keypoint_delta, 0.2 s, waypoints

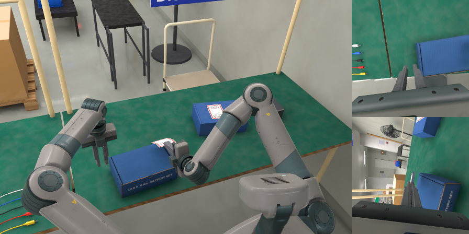R 2 900 905, -39 36 85, 15 93 -32, 0. L -251 916 818, 0 100 0, 90 0 43, 20. Base. Camera 1077, 3 64 77, 100 -4 0

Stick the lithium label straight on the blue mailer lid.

R441521459495473504494483505 L500500499500500501500500501 B500500500
